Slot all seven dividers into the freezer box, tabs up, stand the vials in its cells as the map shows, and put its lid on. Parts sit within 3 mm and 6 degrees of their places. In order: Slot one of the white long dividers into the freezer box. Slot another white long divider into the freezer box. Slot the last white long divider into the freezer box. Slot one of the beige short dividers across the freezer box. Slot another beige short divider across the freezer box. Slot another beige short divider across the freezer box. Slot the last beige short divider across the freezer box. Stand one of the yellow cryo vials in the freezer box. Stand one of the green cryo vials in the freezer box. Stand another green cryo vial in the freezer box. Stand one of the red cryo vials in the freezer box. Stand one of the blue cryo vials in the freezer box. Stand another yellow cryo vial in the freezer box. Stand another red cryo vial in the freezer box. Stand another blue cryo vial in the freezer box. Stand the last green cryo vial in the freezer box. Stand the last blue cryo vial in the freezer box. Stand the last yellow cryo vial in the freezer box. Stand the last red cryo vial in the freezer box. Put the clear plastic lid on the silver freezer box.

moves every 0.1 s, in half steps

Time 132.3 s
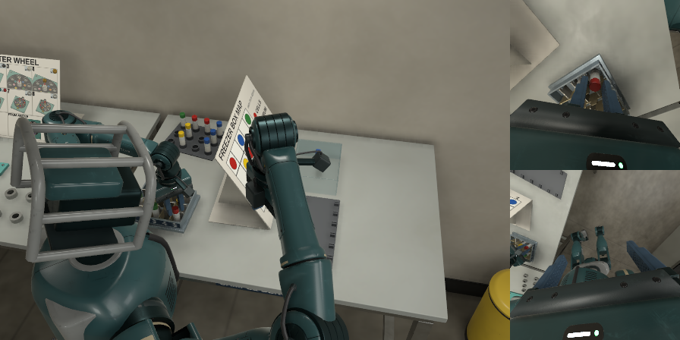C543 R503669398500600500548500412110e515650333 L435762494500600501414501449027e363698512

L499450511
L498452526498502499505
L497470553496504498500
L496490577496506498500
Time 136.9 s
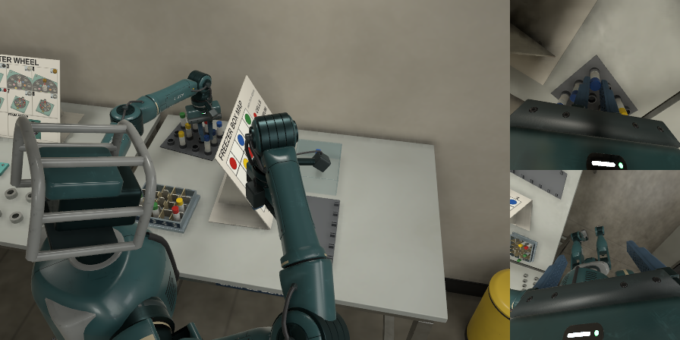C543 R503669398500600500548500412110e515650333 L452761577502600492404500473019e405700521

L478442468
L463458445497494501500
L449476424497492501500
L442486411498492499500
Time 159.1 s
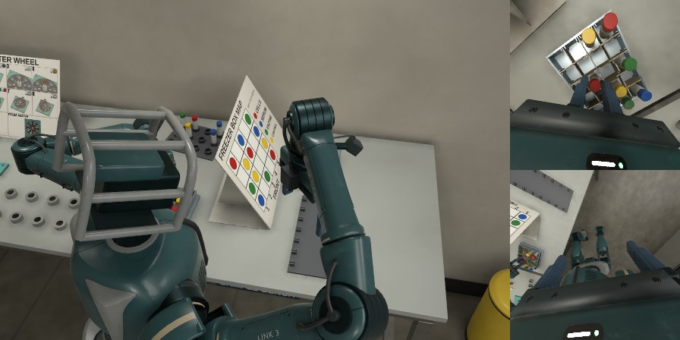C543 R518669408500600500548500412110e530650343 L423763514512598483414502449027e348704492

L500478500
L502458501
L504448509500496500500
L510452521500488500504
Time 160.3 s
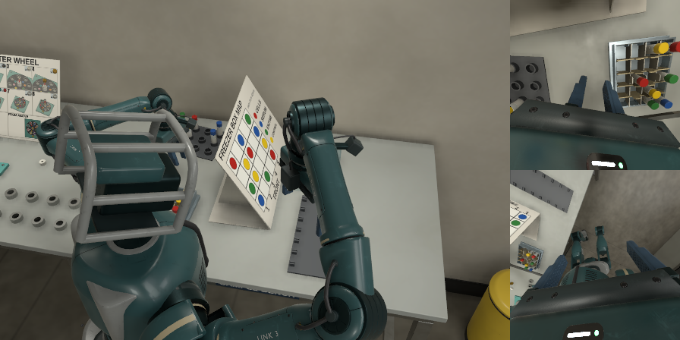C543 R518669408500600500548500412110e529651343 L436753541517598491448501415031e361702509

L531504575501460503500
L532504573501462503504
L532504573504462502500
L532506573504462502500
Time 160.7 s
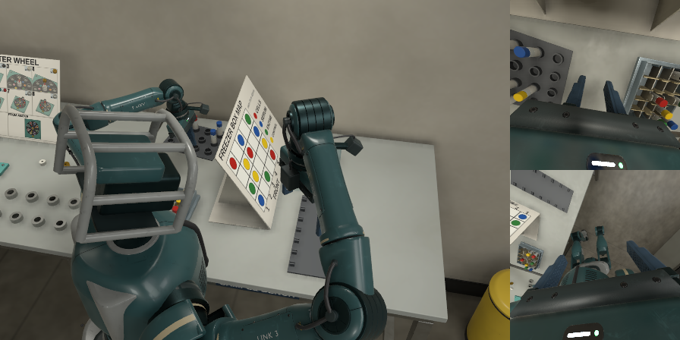C543 R518669408501600500548500412110e529651343 L443754557517598496474501403035e370700517

L532504573502462501500
L532504573502462501500
L532504573501462503500e559490530
L532504573501462503500e564490529
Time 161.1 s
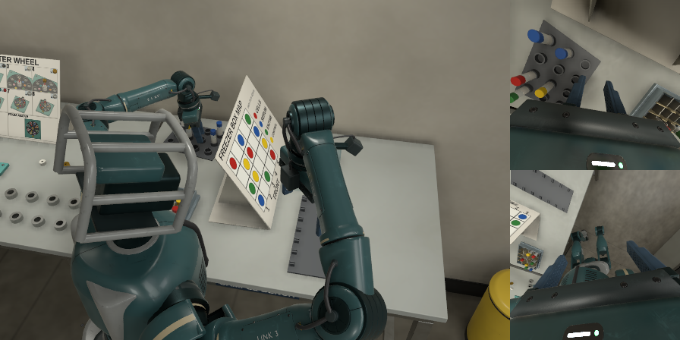C543 R518669408501600500548500412110e529651343 L449755572516599501502501400035e382699524

L532504573502462501500e566492525
Re499500497 L532504573502460501500e571492523
L532504573502462501500
L532502573502462501500
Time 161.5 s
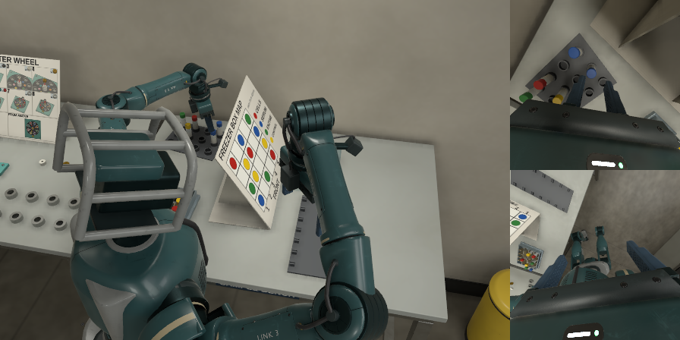C543 R518669408500600500548500412110e530650343 L456756588514599506530501405035e397697529

L527504566499466502500
L522502552499472502504
L516502535502482501500
L509500522502488501500
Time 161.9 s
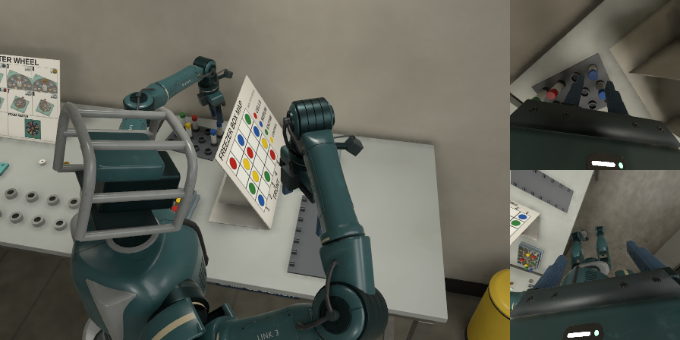C543 R518669408500600500548500412110e529650343 L461757599512599508549501413039e414698531

L503500511502494501497
hold
hold
hold
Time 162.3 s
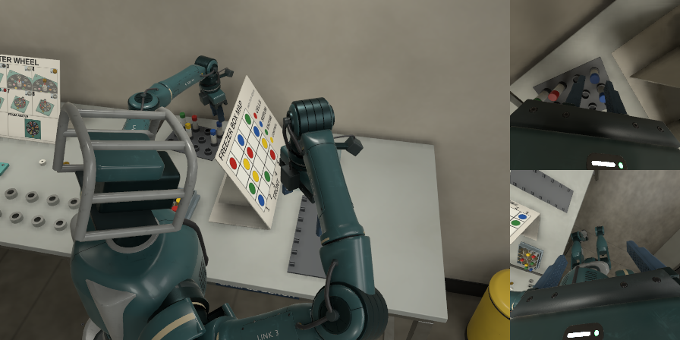C543 R518669408500600500548500412110e530650343 L462757600511599508552501414036e416698531

hold
hold
hold
L499500502
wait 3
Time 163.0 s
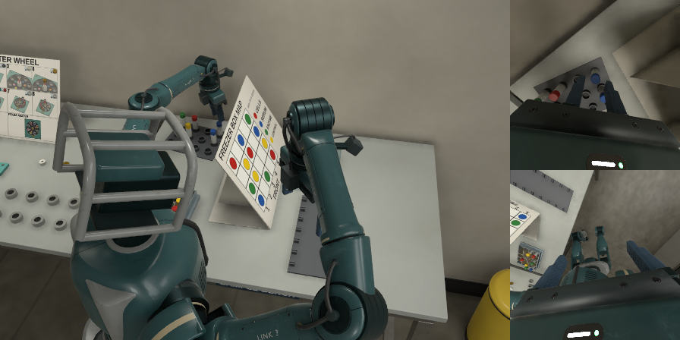C543 R518669408500600500548500412110e530650343 L461757601511599509552502414036e417698531

L500512500498500499500
L500524500
L502532501
L501530503
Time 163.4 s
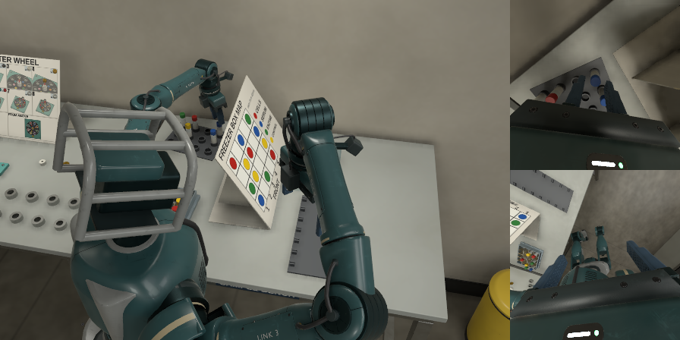C543 R518669408500600500548500412110e530650343 L461761601512599508552501414036e418700531

L502524501
L500516500
L500508500
hold
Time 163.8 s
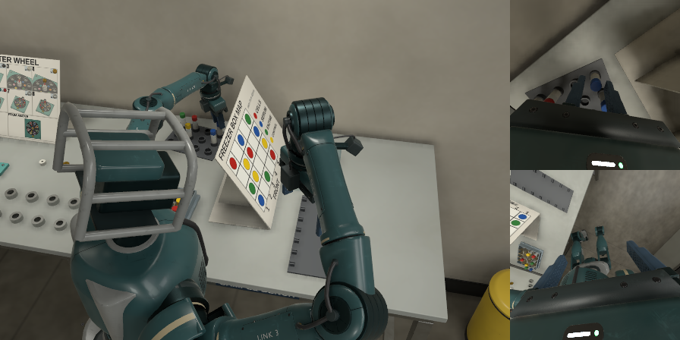C543 R518669408500600500548500412110e530650343 L462765601512599508551501414036e419701531

hold
L500500500500500500477
hold
hold
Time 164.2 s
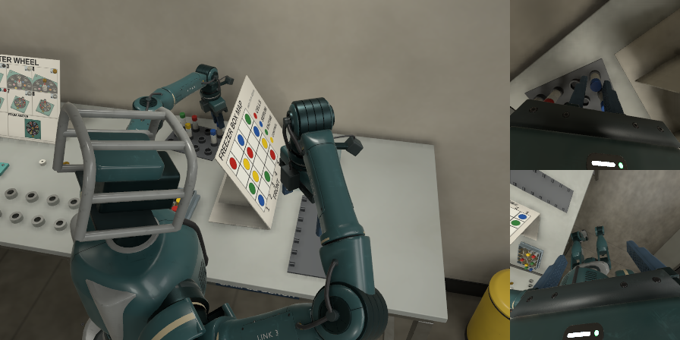C543 R518669408500600500548500412110e530650343 L462765601512599508552501414024e419701531

hold
hold
hold
L500496500
L500480500
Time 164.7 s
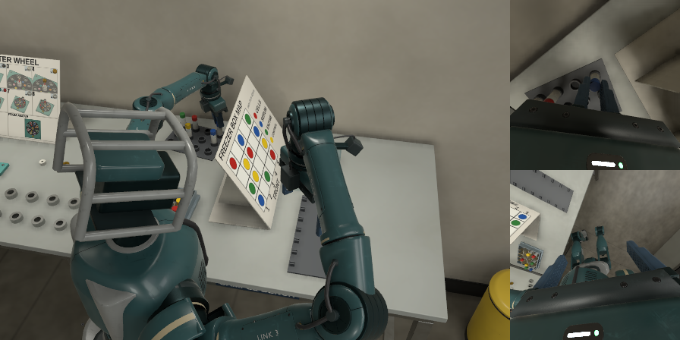C543 R518669408500600500548500412110e530650343 L462765601512599508551501414019e419701531

L500460500
L499434497
L497420492
L488430476
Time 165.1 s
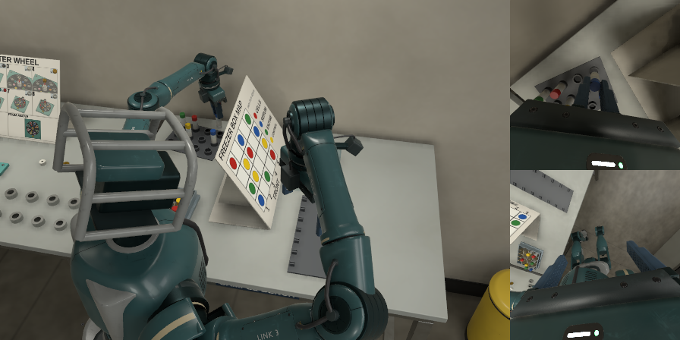C543 R518669408500600500548500412110e530650343 L462752600512599508552501414019e416696531

L477456454
L464480430
L457496413
L454504402
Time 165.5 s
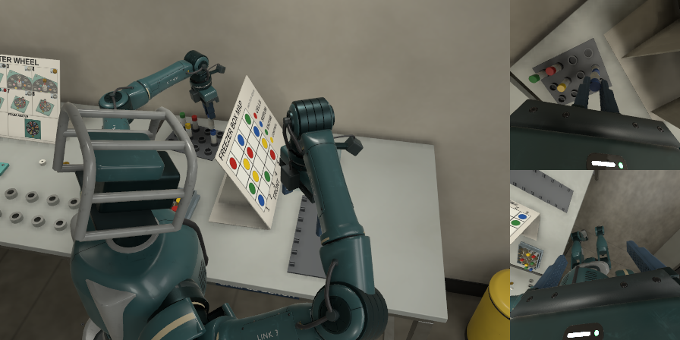C543 R518669408500600500548500412110e530650343 L455746587512599509552502414019e395696529

L455504400
L455504400
L453504399
L452504401e427524453
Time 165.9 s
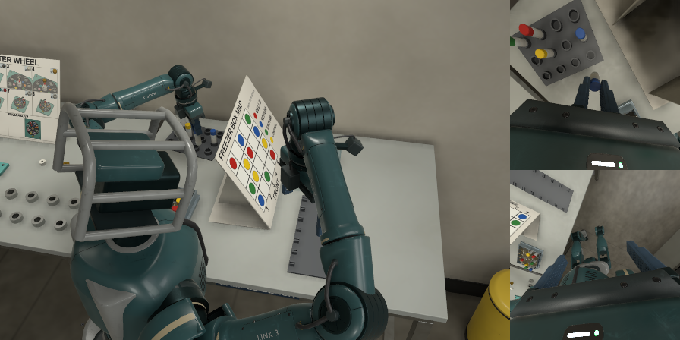C543 R518669408500600500548500412110e530650343 L445747566512599509552501414019e375700520

L455504400e429528450
L455504400
L453504399
L452504401
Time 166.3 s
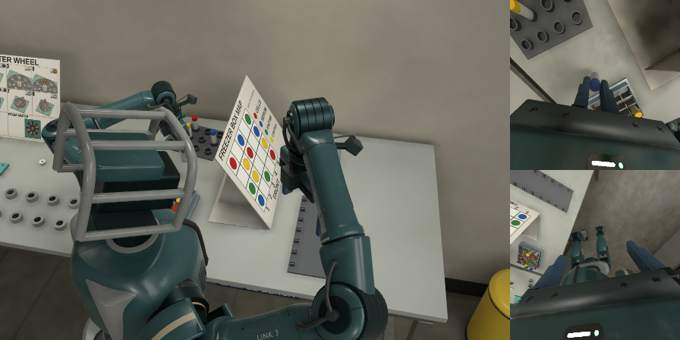C543 R518669408500600500548500412110e529650343 L435747544513599509552501414019e361705509

L456504403e447524437
L459504414
L469502430
L477502450
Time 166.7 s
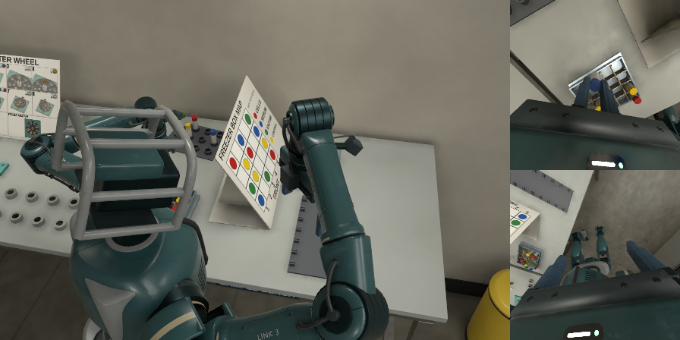C543 R518669408500600500548500412110e530650342 L427747527513599509552501414019e351709496

L486502470
L493502487
L497500496498500499500
L500500500
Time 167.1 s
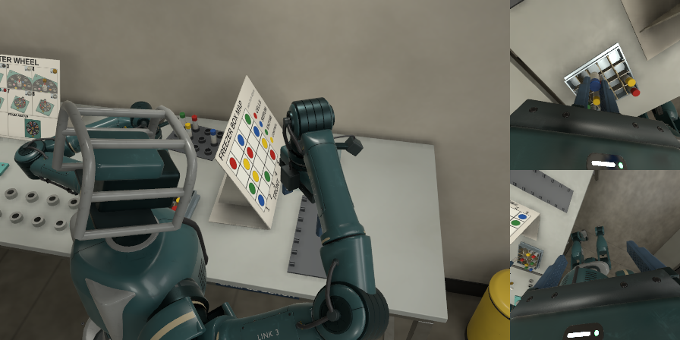C543 R518669408500600500548500412110e530650342 L425748522512599508552500414019e349709493

hold
hold
L502522501
L504544502
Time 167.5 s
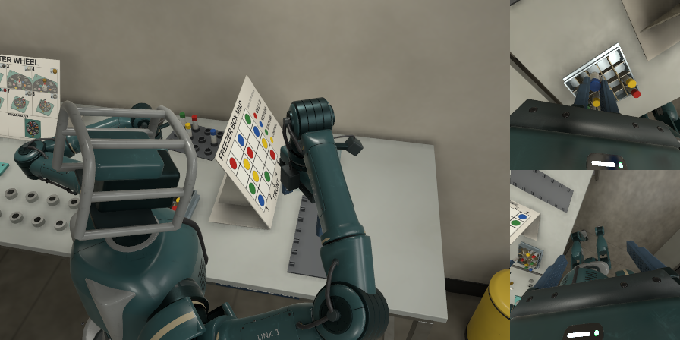C543 R518669408500600500548500412110e530650342 L425751523513599507552500414019e349709493

L501560503e498504495
L499562502e497504494
L500548500e499500497
L500530500
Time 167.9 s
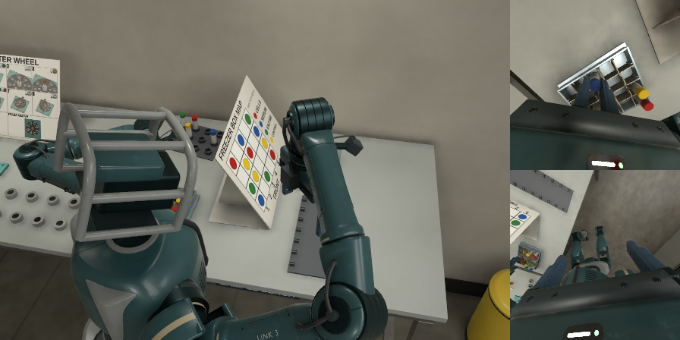C543 R518669408500600500548500412110e529650343 L426762523513599507551500414019e348709492

L500514500
L500504500500502500514
L500502500500502500508
L500502500
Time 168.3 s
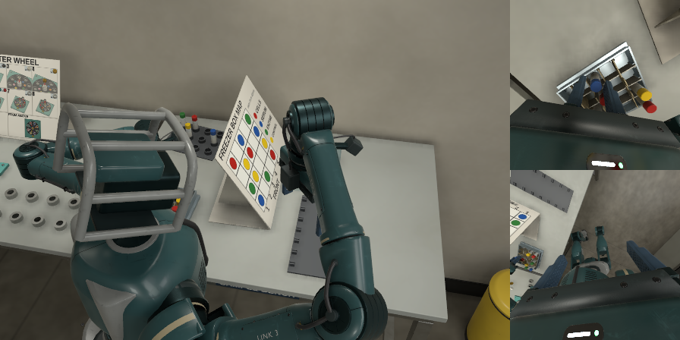C543 R518669408500600500548500412110e529650343 L426763523513599507551500414033e348709492

hold
hold
hold
hold
hold
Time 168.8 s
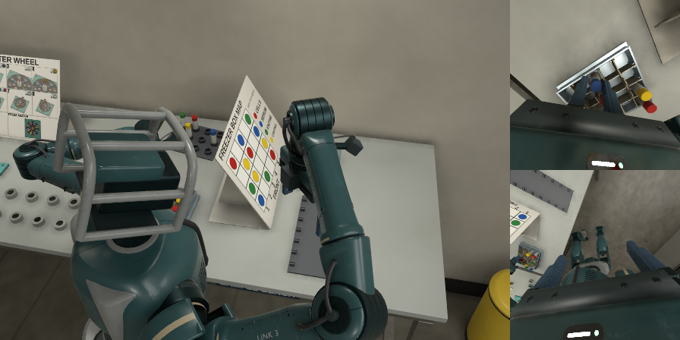C543 R518669408500600500548500412110e529650343 L426763523513599507551500414027e348709492

L500480500
L501460503500498500500e504502505
L501448512500496500500e507508508
L502452526500492500505
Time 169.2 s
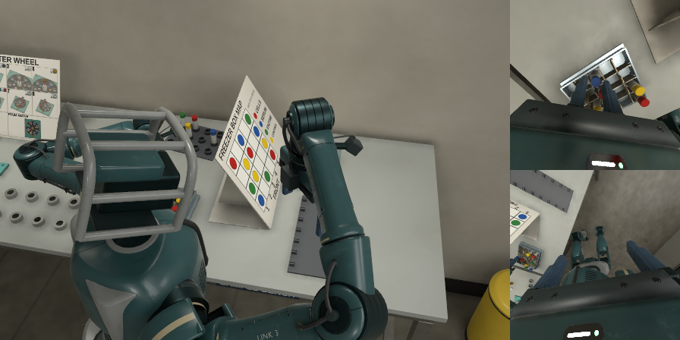C543 R518669408500600500548500412110e530650343 L426756524513599508552500415027e349709492

L501470555500482500500
L501492581501472498500
L503502598501468498500e526494541
L502506605503466499500e532494543
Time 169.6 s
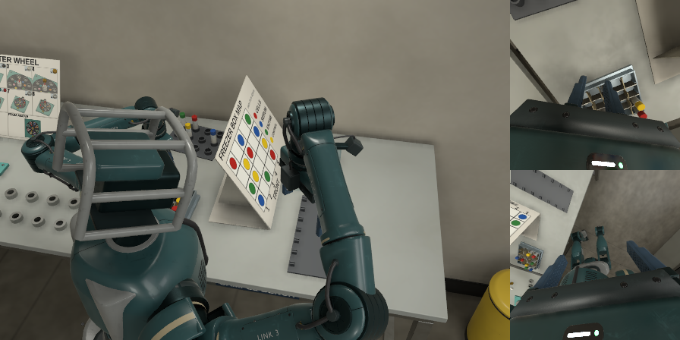C543 R518669408500600500548500412110e530650343 L426753539512599510566499425032e353708499

L502506609503464499500e535490545
L501506611504464497500e538488544
L502508609504464497500
L502506609505464498504
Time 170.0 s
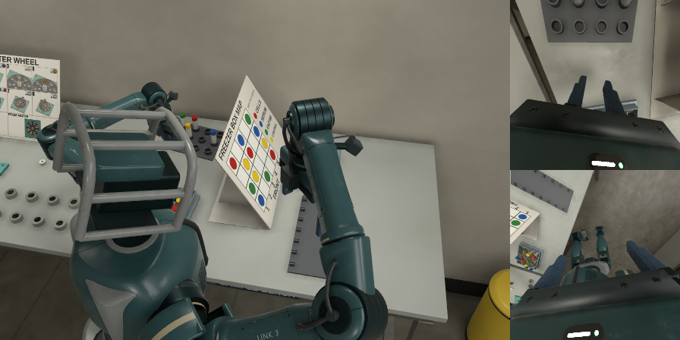C543 R518669408501600500548500412110e530650343 L426754562511598514583499445032e361706509

L502506609504464500500
L499506610504464500500
L501506611504464500500
L499506610504464500500
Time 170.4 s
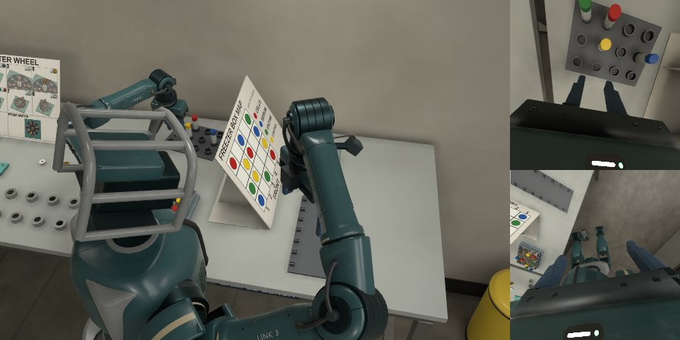C543 R518669408501600500548500412110e530650343 L427755586507598518595499468036e373701519

L500506608504464500500
L501506606504466500500
L500504595506470501500
L500504579506474501500
